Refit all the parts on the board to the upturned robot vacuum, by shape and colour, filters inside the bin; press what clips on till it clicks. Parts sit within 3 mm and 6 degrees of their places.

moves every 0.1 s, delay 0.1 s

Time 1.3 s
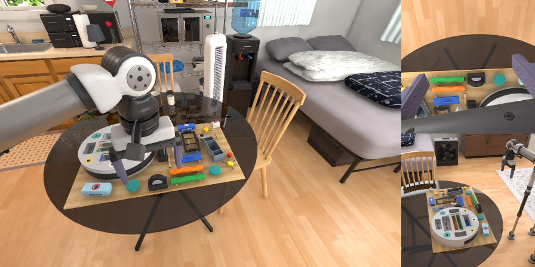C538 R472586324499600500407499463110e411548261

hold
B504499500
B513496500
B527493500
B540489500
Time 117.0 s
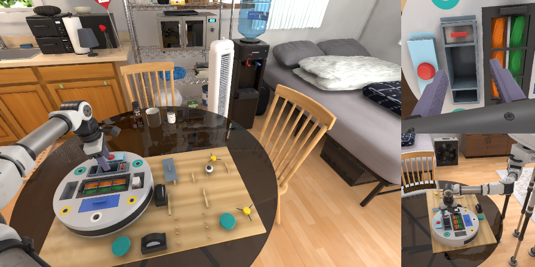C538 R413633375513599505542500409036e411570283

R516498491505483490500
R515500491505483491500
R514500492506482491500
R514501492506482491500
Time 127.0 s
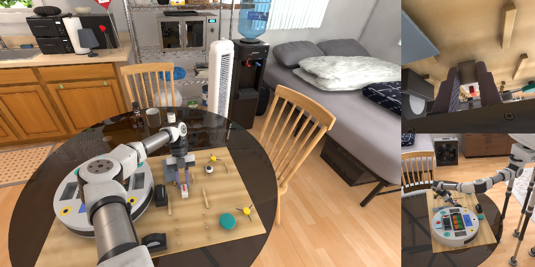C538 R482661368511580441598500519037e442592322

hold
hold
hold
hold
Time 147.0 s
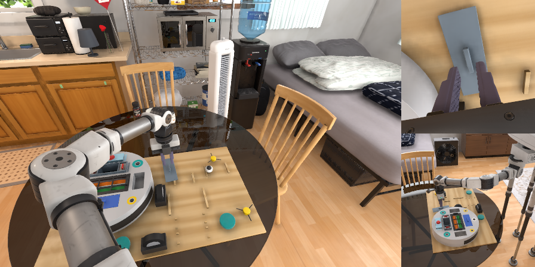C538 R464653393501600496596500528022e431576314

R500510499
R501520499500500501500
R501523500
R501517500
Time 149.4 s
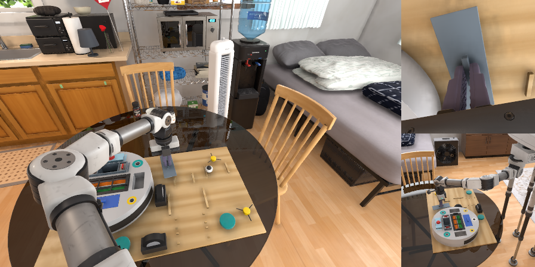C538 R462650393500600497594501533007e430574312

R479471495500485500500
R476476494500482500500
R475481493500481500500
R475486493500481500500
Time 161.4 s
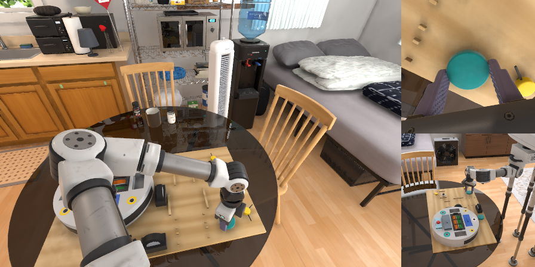C538 R522660333500600500555500583052e440568319

hold
hold
R496492503
R490485507500499500500
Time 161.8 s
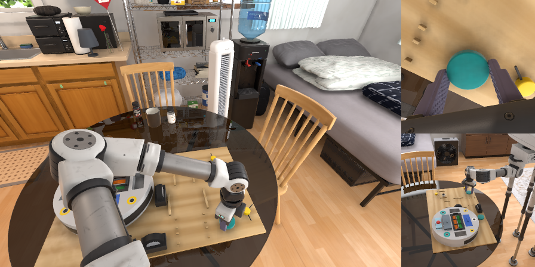C538 R522659334500600500555501583052e440567319

R479481513500498500500
R468481519500497500500
R460481525500496500500
R456483527500496500500
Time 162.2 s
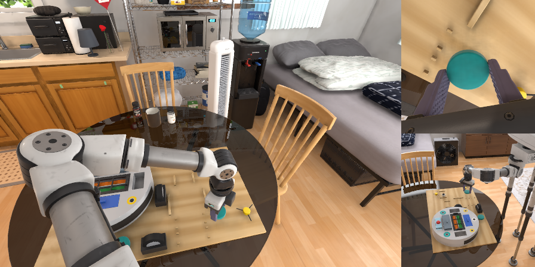C538 R510651341500600499552501586052e431562310

R454485528500496500500
R453487529501496500500
R453488529501496500500
R453488528500496500500
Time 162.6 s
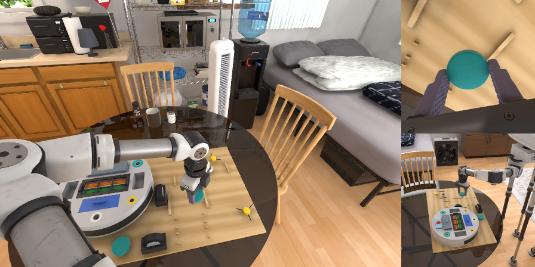C538 R491646353500600500547500588052e423560300

R453489528500496501500
R453490529500496501500
R453490529501496500500e492505490
R452490529501496500500
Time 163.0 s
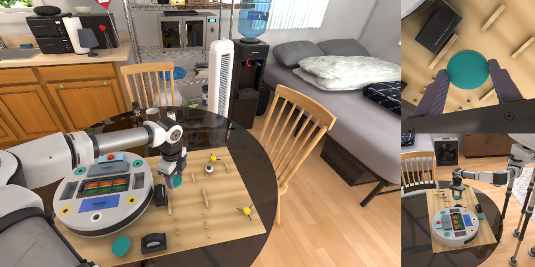C538 R469641366501600500541500591052e419561294

R452492529501496500500
R453492529500496501500
R453494529500496501500
R453495528501496500500
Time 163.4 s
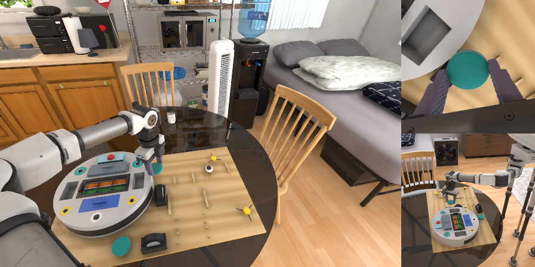C538 R452638376500600500537500593052e418563294

R456498526501496500500
R462501523501497501500
R473506517500498501500
R483509511
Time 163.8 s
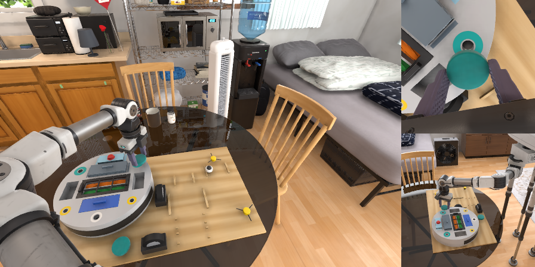C538 R436638385500600500532500595052e420566298

R492506505
R497502502
hold
hold
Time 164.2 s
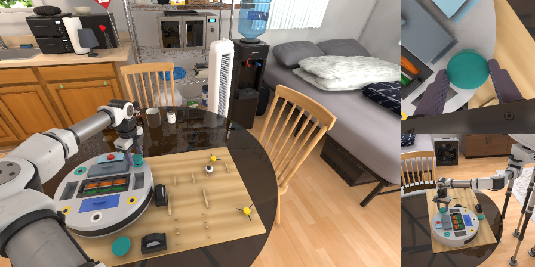C538 R434640387500600500532500595052e420568299

hold
hold
hold
R500502500
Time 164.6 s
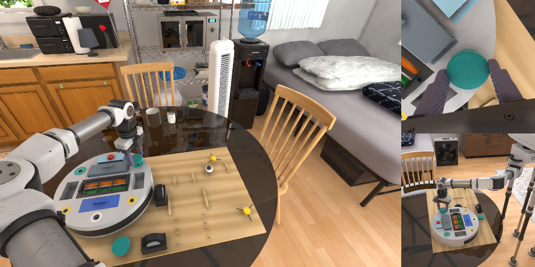C538 R434640387500600500532500595052e420568299

R500505500
R501508500
R501509500
R500511500
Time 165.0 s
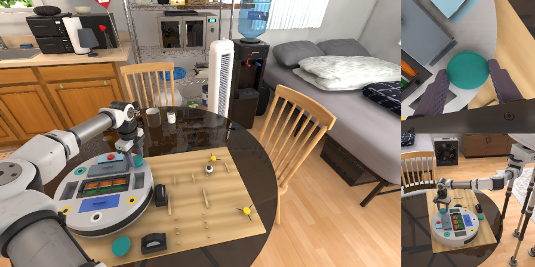C538 R434643387500600500532500595052e420569299

R500512500
R500513500
R500513500
R500518500
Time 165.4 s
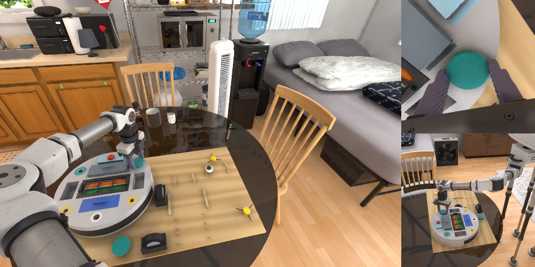C538 R434646387500600500532500595052e420571300

R500522500
R500523500
hold
hold
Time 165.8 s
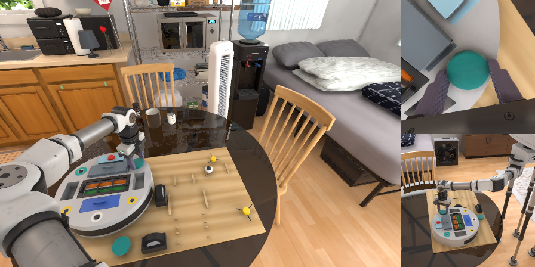C537 R434646388500600501532499595052e420571301

R500512500
R500502500499500500510
R500500500
hold
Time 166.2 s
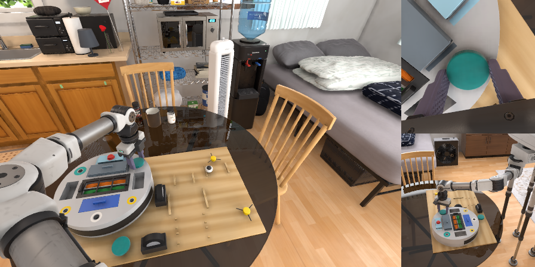C538 R434645387500600501532499595052e420570299

hold
hold
hold
hold
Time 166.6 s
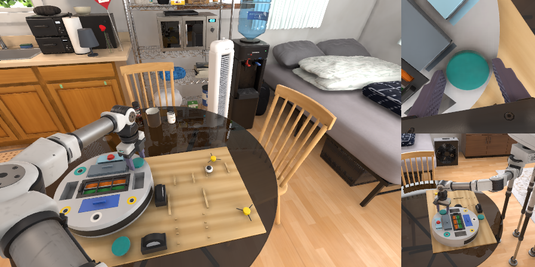C538 R434645387500600500532500595062e420570299

hold
hold
hold
hold
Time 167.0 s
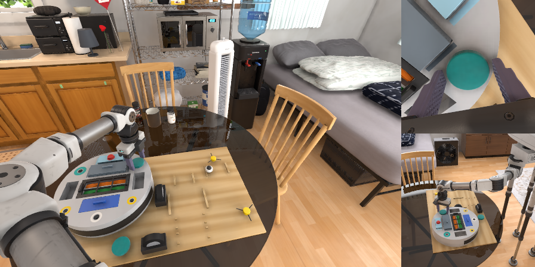C538 R434645387500600500532500595062e420570299

hold
hold
hold
hold
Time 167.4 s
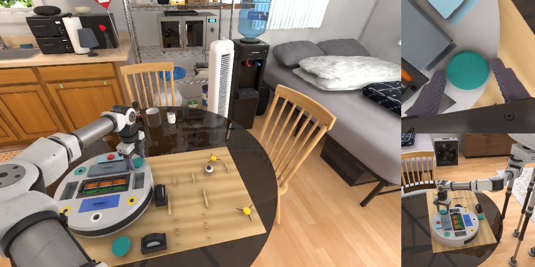C538 R434645387500600500532500595062e420570299

hold
hold
hold
hold
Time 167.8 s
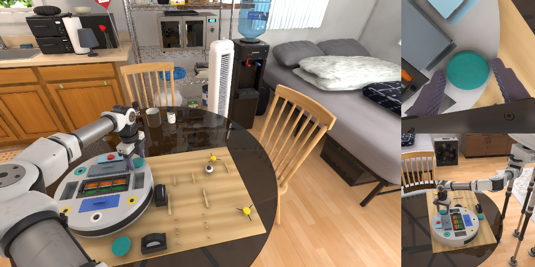C538 R434645387500600500532500595062e420570299

hold
hold
hold
hold
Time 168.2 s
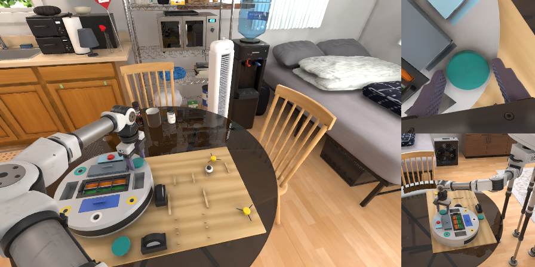C538 R434645387500600500532500595062e420570299

hold
hold
hold
hold
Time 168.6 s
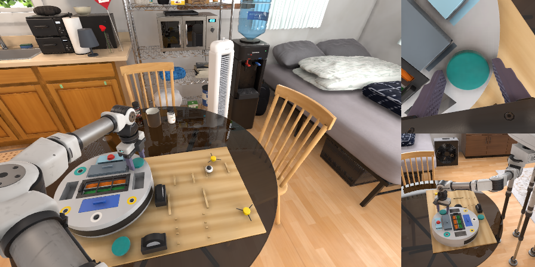C538 R434645387500600500532500595062e420570299

hold
hold
hold
hold
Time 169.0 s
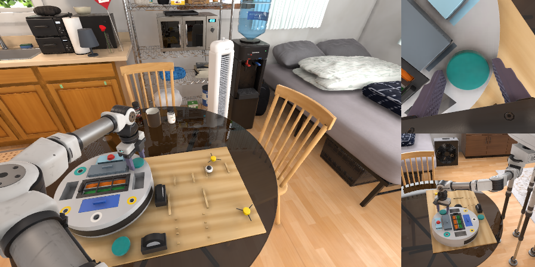C538 R434645387500600500532500595062e420570299

hold
hold
hold
hold
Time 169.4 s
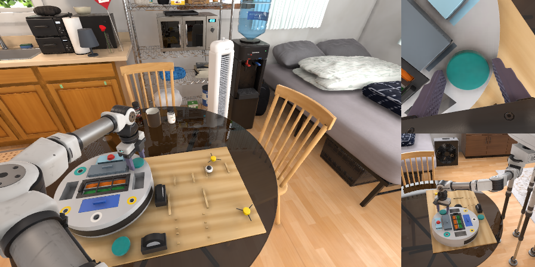C538 R434645387500600500532500595062e420570299

hold
hold
hold
hold
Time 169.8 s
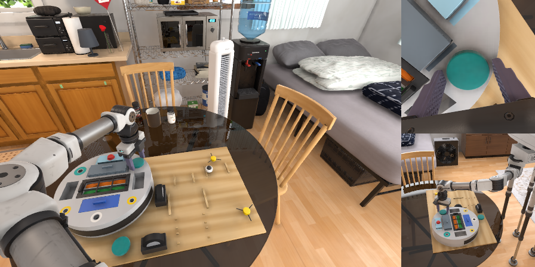C538 R434645387500600500532500595062e420570299

hold
hold
hold
hold
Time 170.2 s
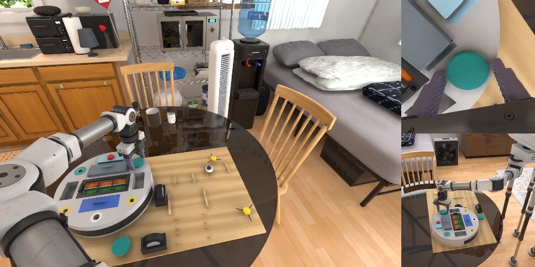C538 R434645387500600500532500595062e420570299

hold
hold
hold
hold
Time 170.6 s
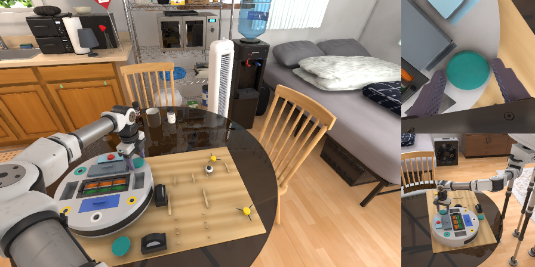C538 R434645387500600500532500595062e420570299

hold
hold
hold
hold
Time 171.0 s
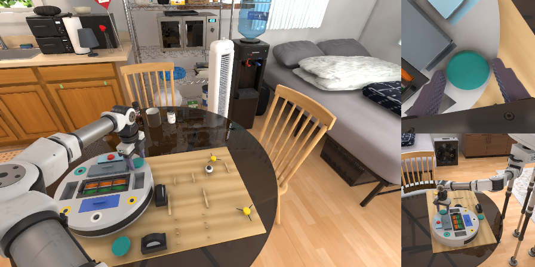C538 R434645387500600500532500595062e420570299

hold
hold
hold
hold
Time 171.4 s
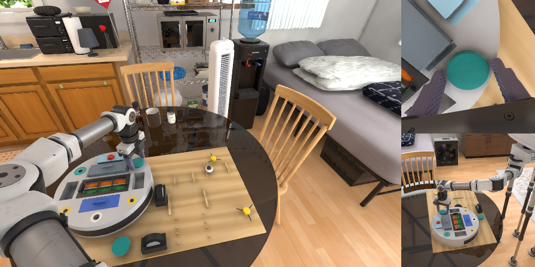C538 R434645387500600500532500595062e420570299

R500491498
R500483495
R501479484500502500500
R501482471500503500504
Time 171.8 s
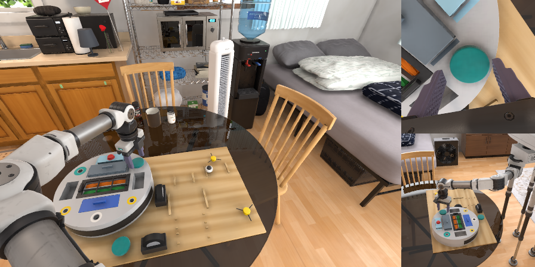C538 R435639382499600500534500594062e419567296

R502487458500504500500
R503491449499505499500
R503496445499506499500
R502499444499506500500
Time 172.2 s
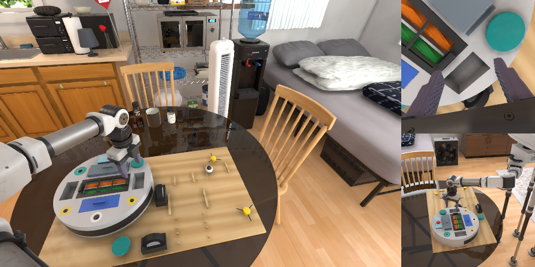C538 R435636365500600500540500592066e412560279

R503502443500506500500e487494450
R503504443500506499500
R503506443499505499500
R503508444499505500500
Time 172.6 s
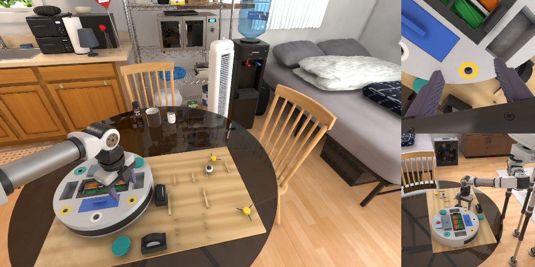C538 R437637341500600501547500588066e407557259

R503513445499506500500
R503517447499506499500
R502522454499505499500
R502525464500504500500
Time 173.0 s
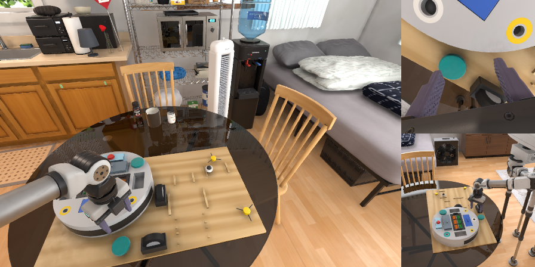C538 R438644320500600500554500584066e407558240

R501524477
R501520487
R500511495
R500504499
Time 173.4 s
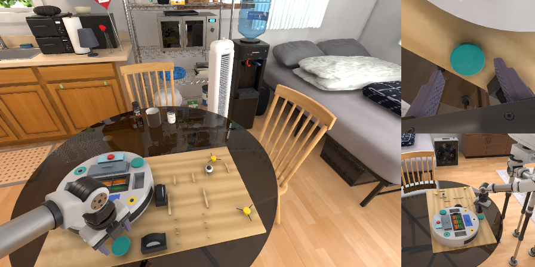C538 R438652313500600500555500583066e407561235

hold
R500500500
hold
hold
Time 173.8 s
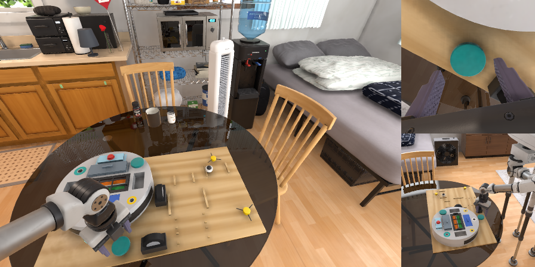C538 R438652313500600500555500583066e407561235

R500510500
R500519500
R500521500
R500516500
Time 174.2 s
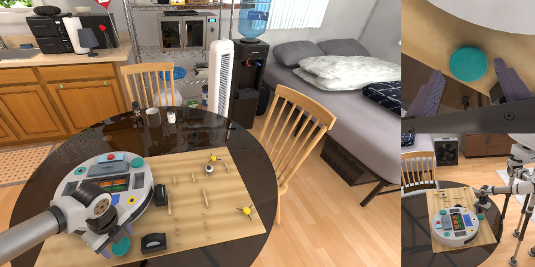C538 R438658313500600500555500583066e406564237

R501509500
hold
hold
R500500500500500500460
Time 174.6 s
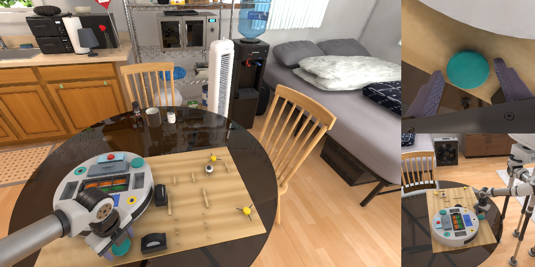C538 R438660313500600500555500583066e405565237

R500500500500500500460
R500500500500500500460
hold
hold
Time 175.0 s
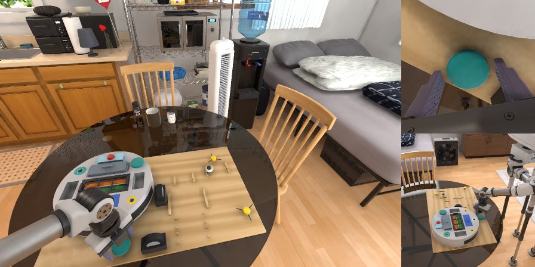C538 R438660313500600500555500583054e405565237

R500500500500500500460
R500500500500500500490
R500500500500500500490
R500500500500500500490
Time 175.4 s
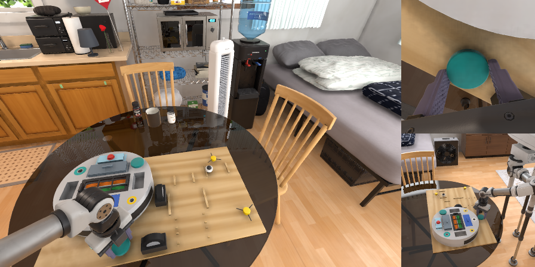C538 R438660313500600500555500583052e405565237

hold
hold
hold
hold
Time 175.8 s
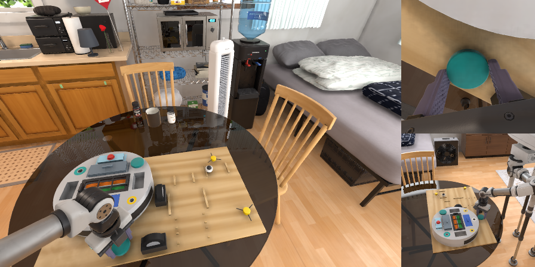C538 R438660313500600500555500583052e405565237

hold
hold
hold
hold
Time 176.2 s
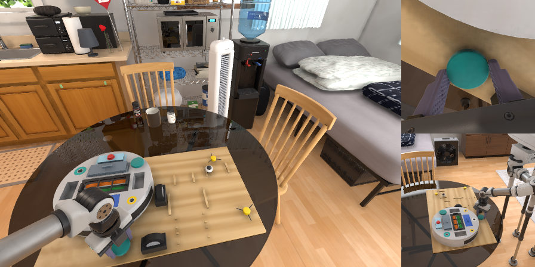C538 R438660313500600500555500583052e405565237

hold
R499490501
R498478502
R495465505
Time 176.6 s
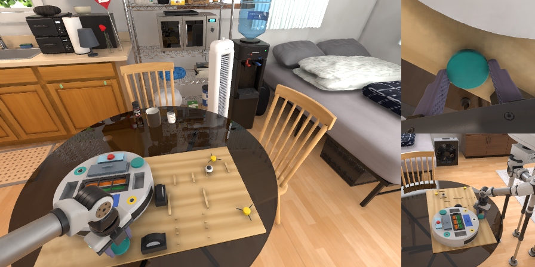C538 R438654314500600500555500583052e406563237

R490458511e505482495
R482457520
R474461528
R467470536
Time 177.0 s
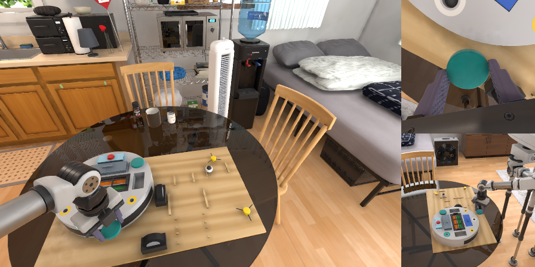C538 R429637323500600500555500583052e408556237

R464478540
R462486542
R460492543
R459497543
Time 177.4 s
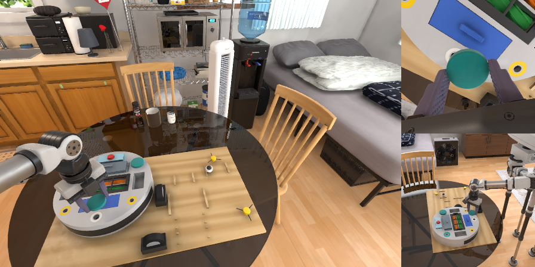C538 R416632338501600499555500583052e407557250

R460501544
R460504543
R459506543
R459507543
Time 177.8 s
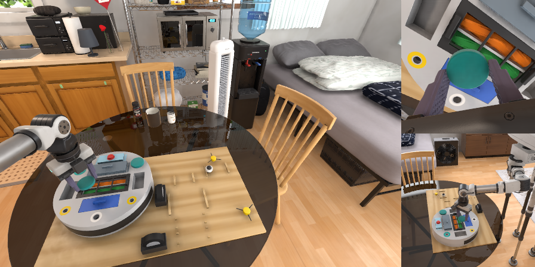C538 R397633358501600499555500583052e407563267

R461509543
R463510540
R467511535
R475513525
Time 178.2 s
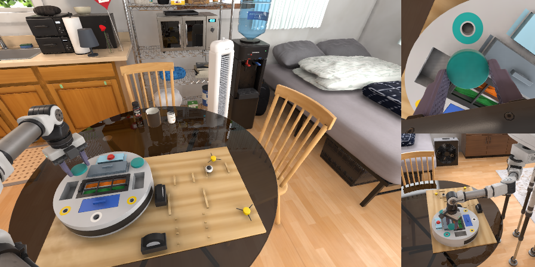C538 R384636372501600500555500583052e413571287

R484513516
R492508508
R497503503500500501500
hold
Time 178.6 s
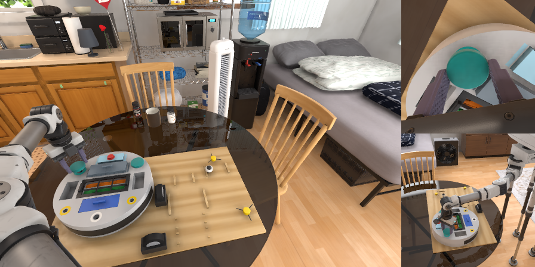C538 R380640377500600500555500583052e416575294

hold
hold
hold
hold
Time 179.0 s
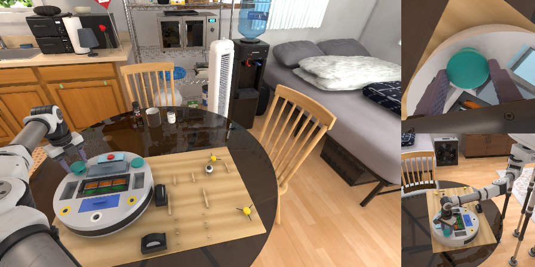C538 R380640376500600500555500583052e416575294

R500503500
R500506500
R500508500
R500509500
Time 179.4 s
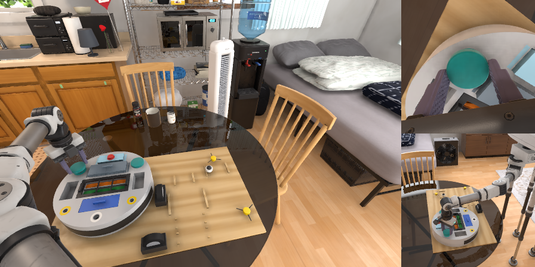C538 R380642376500600500555500583052e416576294

R500511500
R500513500
R500514500
R500515500
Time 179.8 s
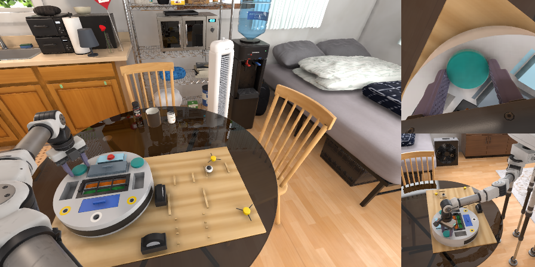C538 R380645377500600500555500583052e416578295

R500521500
R500525500
R500525499
hold
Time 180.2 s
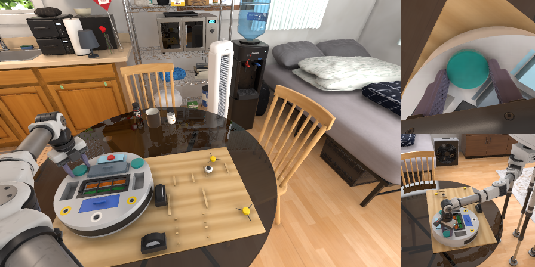C537 R379646378499600501555499583052e415579296

R500525499
hold
hold
R500513499
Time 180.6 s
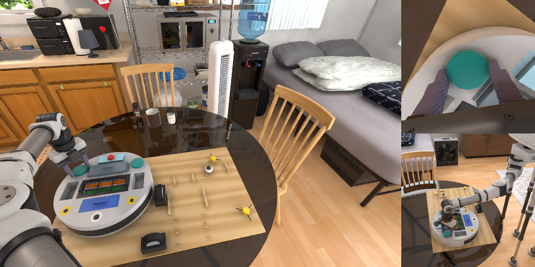C538 R379645378499600501555499583052e415579295

R500503499498500499510
R500501499
R500500499499500500500
hold
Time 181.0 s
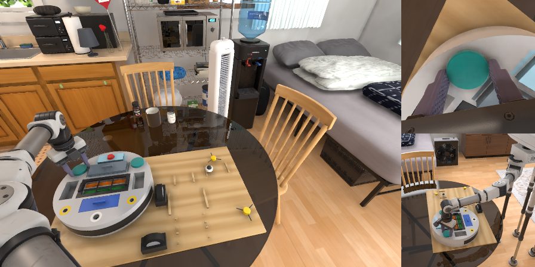C538 R380645377500600500555500583058e416578294

R500500500
hold
hold
hold
